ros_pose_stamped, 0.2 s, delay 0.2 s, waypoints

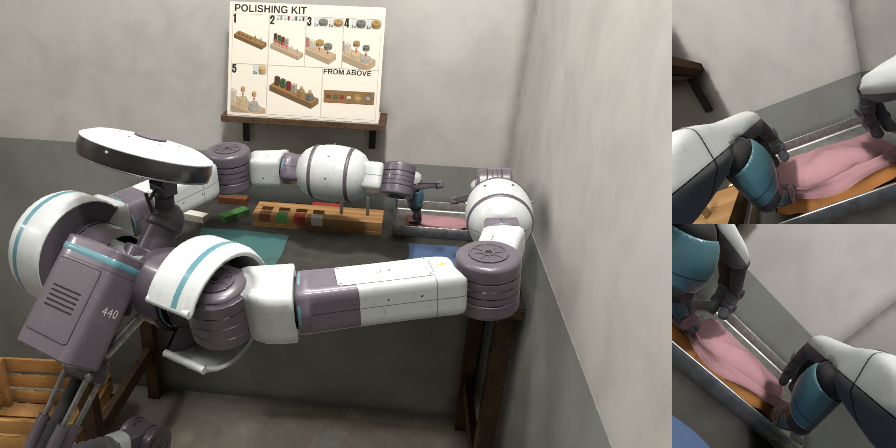R 1005 -402 860, 39 -3 -92, 83 45 33, 37, tips 22 29 153, 29 86 154, 6 87 155. L 946 -227 862, 41 -5 -91, -82 -47 -34, 38, tips 21 -29 153, 30 -87 154, 6 -87 155. Base. Camera -586 -866 1582, 78 46 -43, 52 -85 3
right_pose: {position: {x: 1.0049, y: -0.4021, z: 0.8603}, orientation: {x: 0.515, y: 0.834, z: 0.092, w: 0.175}}
right_gripper: {position: 0.0369}
right_thumb: {thumb_x: 0.0216, thumb_y: 0.0294, thumb_z: 0.1535}
right_index: {index_x: 0.0294, index_y: 0.0865, index_z: 0.1541}
right_middle: {middle_x: 0.0057, middle_y: 0.0869, middle_z: 0.1545}
left_pose: {position: {x: 0.9457, y: -0.2266, z: 0.8617}, orientation: {x: -0.835, y: 0.509, z: -0.192, w: 0.085}}
left_gripper: {position: 0.0377}
left_thumb: {thumb_x: 0.0213, thumb_y: -0.0290, thumb_z: 0.1531}
left_index: {index_x: 0.0296, index_y: -0.0872, index_z: 0.1542}
left_middle: {middle_x: 0.0059, middle_y: -0.0871, middle_z: 0.1547}
base: {forward: 0.0000, left: 0.0000, turn_left: 0.000}

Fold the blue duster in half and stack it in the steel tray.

right_pose: {position: {x: 1.0054, y: -0.4018, z: 0.8777}, orientation: {x: 0.515, y: 0.833, z: 0.095, w: 0.178}}
right_gripper: {position: 0.0375}
right_thumb: {thumb_x: 0.0219, thumb_y: 0.0295, thumb_z: 0.1536}
right_index: {index_x: 0.0293, index_y: 0.0867, index_z: 0.1541}
right_middle: {middle_x: 0.0057, middle_y: 0.0865, middle_z: 0.1545}
left_pose: {position: {x: 0.9434, y: -0.2287, z: 0.8776}, orientation: {x: -0.835, y: 0.512, z: -0.188, w: 0.076}}
left_thumb: {thumb_x: 0.0217, thumb_y: -0.0286, thumb_z: 0.1531}
left_index: {index_x: 0.0296, index_y: -0.0878, index_z: 0.1549}
left_middle: {middle_x: 0.0059, middle_y: -0.0872, middle_z: 0.1547}
base: {forward: -0.0003, left: -0.0002, turn_left: 0.000}
